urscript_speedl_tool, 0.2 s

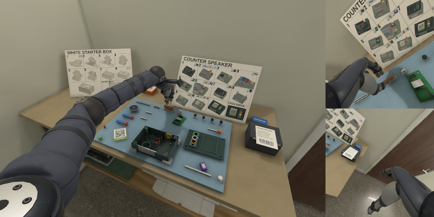R 500 247 125, 0 100 0, 54 0 84, 96, tips 15 -12 123, 21 106 124, 4 106 125, -13 107 122, -28 104 102. L 31 470 696, 0 100 1, -41 1 -91, 20, tips 15 -29 124, 23 -65 125, 6 -64 125, -10 -40 66, -21 -39 59. Base. Head 33 37. Camera 559, 0 60 80, 100 0 0

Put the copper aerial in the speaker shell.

speedl(in_tool([0.000, 0.000, 0.000, 0.00, 0.00, 0.00]), a=5) # right
rq_move(0) # right
set_thumb([0.000, 0.000, 0.000]) # right
set_index([0.000, 0.000, 0.000]) # right
set_middle([0.000, 0.000, 0.000]) # right
set_ring([0.000, 0.000, 0.000]) # right
set_little([0.000, 0.000, 0.000]) # right
speedl(in_tool([-0.007, -0.023, 0.045, -0.02, 0.01, 0.00]), a=5) # left
rq_move(202) # left
set_thumb([0.000, 0.000, 0.000]) # left
set_index([0.000, 0.000, 0.000]) # left
set_middle([0.000, 0.000, 0.000]) # left
set_ring([0.000, 0.000, 0.000]) # left
set_little([0.000, 0.000, 0.000]) # left
set_base([0.000, 0.000, 0.00])
set_head([0.00, 0.00])
